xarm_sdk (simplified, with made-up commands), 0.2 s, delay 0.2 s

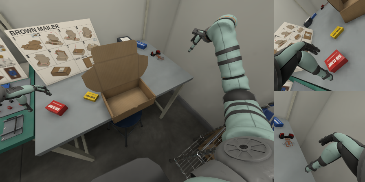R 589 -566 1038, 36 0 -93, 69 -68 26, 79, tips 13 -6 104, 18 85 105, 3 85 105. L 540 246 904, 4 -4 -100, -74 67 -5, 75, tips 12 5 105, 18 -83 105, 4 -83 105. Base. Head -22 40. Camera 176 -32 1295, 56 -29 -77, -37 -93 8
right.set_servo_cartesian([589.2, -566.1, 1037.9, 164.6, -14.2, 49.1])
right.set_gripper_position(834)
right.move_thumb(12.7, -6.4, 104.3)
right.move_index(17.7, 85.4, 105.5)
right.move_middle(3.4, 85.1, 105.4)
left.set_servo_cartesian([539.5, 245.9, 903.9, -177.0, -0.1, -132.4])
left.set_gripper_position(791)
left.move_thumb(12.2, 4.6, 104.8)
left.move_index(18.1, -83.0, 105.2)
left.move_middle(3.5, -83.0, 105.4)
base.move(0.0, 0.0, 0.0)
head.move(-22.0, 39.9)

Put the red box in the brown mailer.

right.set_servo_cartesian([590.0, -566.3, 1037.4, 164.6, -14.2, 49.1])
right.set_gripper_position(830)
right.move_thumb(12.8, -6.4, 104.3)
right.move_index(17.6, 84.8, 105.5)
right.move_middle(3.4, 84.6, 105.4)
left.set_servo_cartesian([544.6, 223.3, 837.8, -177.2, -0.2, -132.4])
left.set_gripper_position(604)
left.move_thumb(12.6, -9.4, 106.2)
left.move_index(17.7, -72.6, 106.7)
left.move_middle(3.6, -78.1, 105.4)
base.move(-0.2, 0.1, 0.0)
